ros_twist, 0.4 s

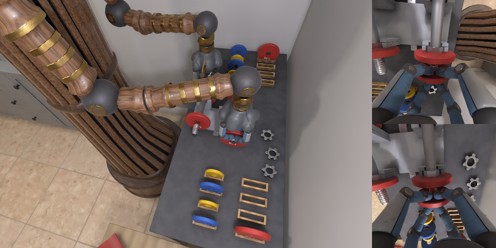R 600 -128 917, 1 1 -100, 65 -76 0, 19, tips 0 -20 175, 18 -5 176, -4 18 175, -19 5 175. L 438 121 915, 0 0 -100, -66 -75 0, 19, tips 0 20 176, 18 4 175, -4 -18 175, -19 -5 176. Base. Camera 583 -547 1621, -21 50 -84, 96 26 -9

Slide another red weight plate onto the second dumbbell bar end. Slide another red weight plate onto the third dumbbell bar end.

right_twist: {linear: {x: 0.000, y: 0.000, z: 0.000}, angular: {x: 0.00, y: 0.00, z: 0.00}}
right_gripper: {position: 0.028}
right_thumb: {thumb_x: 0.000, thumb_y: -0.013, thumb_z: 0.001}
right_index: {index_x: 0.014, index_y: 0.002, index_z: 0.000}
right_middle: {middle_x: 0.001, middle_y: 0.012, middle_z: 0.001}
right_ring: {ring_x: -0.013, ring_y: -0.002, ring_z: 0.001}
left_twist: {linear: {x: 0.000, y: 0.000, z: 0.000}, angular: {x: 0.00, y: 0.00, z: 0.00}}
left_gripper: {position: 0.029}
left_thumb: {thumb_x: 0.000, thumb_y: 0.014, thumb_z: 0.001}
left_index: {index_x: 0.014, index_y: -0.001, index_z: 0.000}
left_middle: {middle_x: 0.000, middle_y: -0.014, middle_z: 0.001}
left_ring: {ring_x: -0.013, ring_y: 0.002, ring_z: 0.001}
cmd_vel: {linear: {x: 0.000, y: 0.000}, angular: {z: 0.000}}
